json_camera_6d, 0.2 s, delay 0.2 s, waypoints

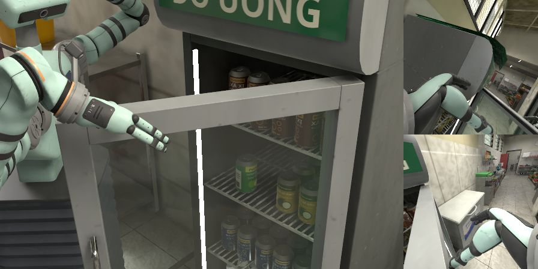R -99 -3 771, 40 32 86, 80 33 -50, 81, tips 12 -8 104, 17 88 105, 3 88 105. L -204 -381 1238, 16 63 -76, -97 23 -1, 81, tips 13 10 103, 18 -89 104, 3 -89 105. Camera 1744, -3 -89 -46
{"right": {"position": [-0.099, -0.003, 0.771], "rotation": [0.444, -0.888, 0.119, 0.801, 0.334, -0.498], "gripper": 0.081, "thumb": [0.012, -0.008, 0.104], "index": [0.017, 0.088, 0.105], "middle": [0.003, 0.088, 0.105]}, "left": {"position": [-0.204, -0.381, 1.238], "rotation": [-0.172, -0.744, -0.646, -0.972, 0.234, -0.010], "gripper": 0.081, "thumb": [0.013, 0.010, 0.103], "index": [0.018, -0.089, 0.104], "middle": [0.003, -0.089, 0.105]}}

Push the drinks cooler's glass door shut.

{"right": {"position": [-0.111, -0.027, 0.818], "rotation": [0.378, -0.908, 0.182, 0.866, 0.277, -0.417], "gripper": 0.081, "thumb": [0.013, -0.012, 0.103], "index": [0.017, 0.087, 0.105], "middle": [0.003, 0.089, 0.105]}, "left": {"position": [-0.204, -0.381, 1.239], "rotation": [-0.173, -0.744, -0.645, -0.972, 0.235, -0.010], "gripper": 0.081, "thumb": [0.013, 0.010, 0.103], "index": [0.018, -0.089, 0.104], "middle": [0.003, -0.089, 0.105]}}
